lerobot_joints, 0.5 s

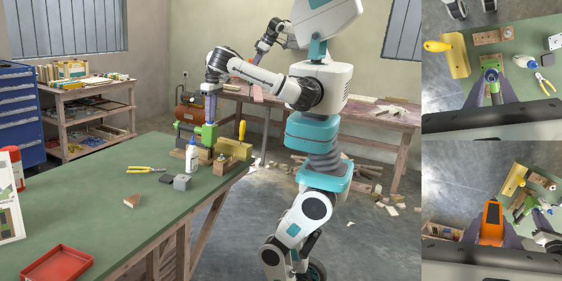R joints 142 52 -106 118 110 -84 54, 428 -195 1166, 42 7 -91, -17 99 0, 42. L joints 110 18 -109 83 -69 80 -123, 500 71 977, 0 0 -100, 5 100 0, 34. Torso joints 357. Base. Camera -213 1430 1429, 43 -83 -35, -88 -48 5
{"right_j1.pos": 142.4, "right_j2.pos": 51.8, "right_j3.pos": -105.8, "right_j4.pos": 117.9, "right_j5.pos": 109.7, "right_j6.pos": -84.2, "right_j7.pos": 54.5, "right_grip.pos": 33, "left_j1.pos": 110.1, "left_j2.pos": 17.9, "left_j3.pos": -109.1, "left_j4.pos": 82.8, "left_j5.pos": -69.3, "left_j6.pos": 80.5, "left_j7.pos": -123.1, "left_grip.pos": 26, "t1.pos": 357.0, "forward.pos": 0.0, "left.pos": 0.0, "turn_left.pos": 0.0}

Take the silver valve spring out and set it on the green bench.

{"right_j1.pos": 142.5, "right_j2.pos": 51.8, "right_j3.pos": -105.7, "right_j4.pos": 117.8, "right_j5.pos": 109.8, "right_j6.pos": -84.3, "right_j7.pos": 54.5, "right_grip.pos": 25, "left_j1.pos": 110.1, "left_j2.pos": 17.9, "left_j3.pos": -109.1, "left_j4.pos": 82.9, "left_j5.pos": -69.3, "left_j6.pos": 80.5, "left_j7.pos": -123.0, "left_grip.pos": 20, "t1.pos": 357.1, "forward.pos": 0.0, "left.pos": 0.0, "turn_left.pos": 0.0}
